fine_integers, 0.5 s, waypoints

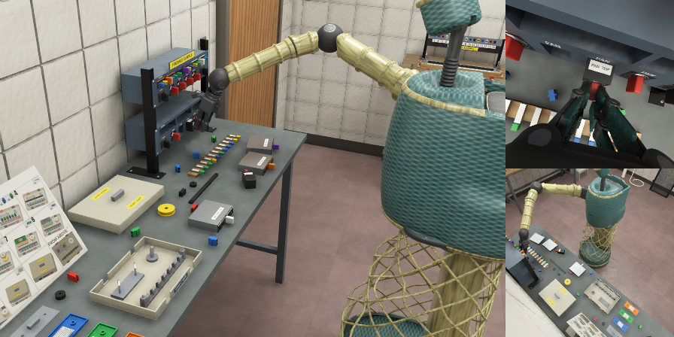R 979 -186 994, 36 0 -93, 0 -100 0, 11. Base. Camera 84 1638 1851, 30 -83 -46, -93 -35 4
97916,-18592,99395,-30866,-58,-5812,1110,0,0,0

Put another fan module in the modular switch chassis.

102533,-18512,99505,-30855,-42,-5925,12,-30,0,-10
